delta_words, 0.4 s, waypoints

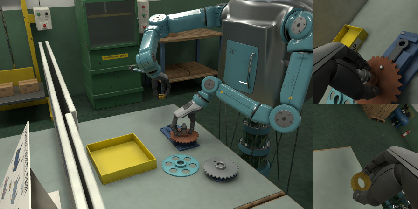R 2 495 1258, 0 100 1, 63 -1 78, 35, tips 14 22 124, 21 73 125, 4 71 125. L 90 570 1043, 0 100 0, 99 0 13, 33, tips 14 -21 125, 21 -70 126, 4 -69 126. Base. Camera 624, -1 39 92, 100 3 0

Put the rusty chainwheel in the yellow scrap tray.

R near 1 close 15t502519495i500486497m500494498 L right 1 up 3 near 1 tipaway 0 close 18t503471491i499518494m500508497 B500500500
